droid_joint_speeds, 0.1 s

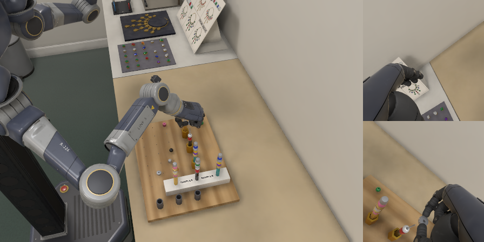R joints 42 69 -84 94 42 -68 48, 572 -139 175, 2 4 -100, 99 10 3, 5, tips 18 32 106, 18 60 108, 6 45 64, -10 42 58, -22 41 52. L joints 47 76 -28 93 52 -115 13, 505 338 417, 0 0 -100, -100 0 0, 96, tips 15 12 123, 21 -106 124, 4 -106 125, -13 -107 122, -28 -104 102. Torso joints 628. Base. Camera 390 -814 974, 15 65 -74, 97 -23 -1

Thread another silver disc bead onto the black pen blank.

[0.04, -0.15, -0.11, 0.00, -0.24, 0.13, 0.04, 1.00, 0.000, 0.000, 0.000, 0.000, 0.000, 0.000, 0.000, 0.000, 0.000, 0.000, 0.000, 0.000, 0.000, 0.000, 0.000, 0.00, 0.00, 0.00, 0.00, 0.00, 0.00, 0.00, 0.00, 0.000, 0.000, 0.000, 0.000, 0.000, 0.000, 0.000, 0.000, 0.000, 0.000, 0.000, 0.000, 0.000, 0.000, 0.000, 0.000, 0.000, 0.000, 0.00]
